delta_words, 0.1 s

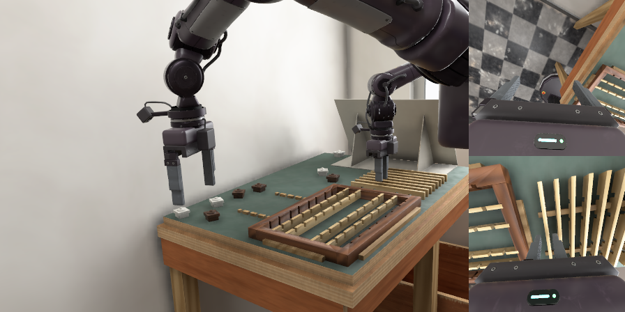R 434 381 1251, 0 100 0, 71 0 70, 22. L -92 226 751, 0 100 0, 41 0 91, 110. Base. Camera 462, -2 22 98, 100 8 0

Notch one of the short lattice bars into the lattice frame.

R right 1 down 2 ccw 3 L right 0 B500500500
